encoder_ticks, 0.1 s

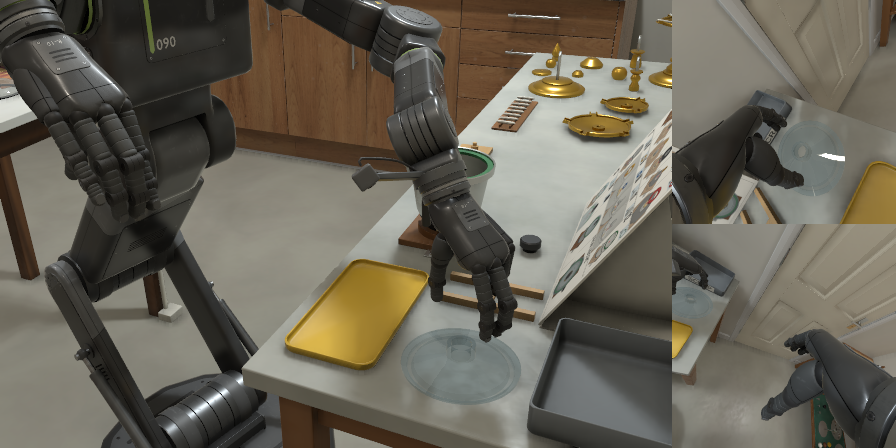R joints 51 76 -25 118 -107 87 -147, 424 -380 319, 0 0 -100, 100 0 0, 96, tips 15 -12 123, 21 106 124, 4 106 125, -13 107 122, -28 104 102. L joints 73 3 -84 57 46 -57 48, 618 -51 87, -1 0 -100, -97 26 1, 80, tips 15 1 125, 24 -94 126, 7 -95 125, -10 -40 66, -21 -39 60. Torso joints 339. Base. Camera 991 -700 584, -59 67 -46, 76 65 -3
2629,2912,1762,3385,825,3034,371,96,15,-12,123,21,106,124,4,106,125,-13,107,122,-28,104,102,2876,2087,1093,2697,2572,1400,2591,80,15,1,125,24,-94,126,7,-95,125,-10,-40,66,-21,-39,60,339,0,0,2048

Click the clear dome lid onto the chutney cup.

2629,2911,1762,3385,825,3034,371,96,15,-12,123,21,106,124,4,106,125,-13,107,122,-28,104,102,2868,2081,1091,2682,2562,1414,2591,80,15,1,125,24,-93,126,7,-95,125,-10,-40,65,-21,-39,60,339,0,0,2048
